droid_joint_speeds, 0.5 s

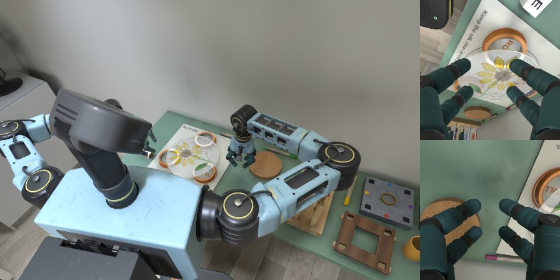R joints 87 57 -94 115 -93 81 149, 429 -191 136, 0 7 -100, 2 100 7, 19, tips 19 -17 130, 19 18 131, -19 18 130, -19 -18 130. L joints 95 64 -105 114 -83 62 62, 450 187 143, 9 -33 -94, 96 27 0, 42, tips 19 29 131, 19 -29 131, -19 -29 131, -19 29 131. Torso joints 711. Base. Camera -179 -281 923, 65 21 -73, 20 -97 -10

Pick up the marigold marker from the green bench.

[0.06, 0.58, 0.03, -0.14, 0.08, 0.11, -0.54, 0.80, 0.000, -0.012, 0.004, 0.000, 0.017, 0.006, 0.000, 0.015, 0.006, 0.000, -0.018, 0.006, -0.08, -0.02, 0.14, 0.03, 0.07, -0.16, -1.00, 0.61, 0.000, 0.000, 0.000, 0.000, 0.000, 0.000, 0.000, 0.000, 0.000, 0.000, 0.000, 0.000, 0.000, 0.000, 0.000, 0.000]
